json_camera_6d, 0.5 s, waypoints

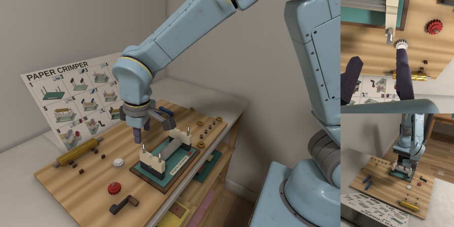R -87 67 502, -6 84 54, -29 51 -81, 50. Camera 1277, 2 -85 -52
{"arm": {"position": [-0.087, 0.067, 0.502], "rotation": [0.956, 0.206, -0.209, -0.287, 0.507, -0.813], "gripper": 0.050}}

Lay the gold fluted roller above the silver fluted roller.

{"arm": {"position": [-0.192, 0.061, 0.575], "rotation": [0.880, -0.172, 0.443, 0.453, 0.584, -0.674], "gripper": 0.050}}
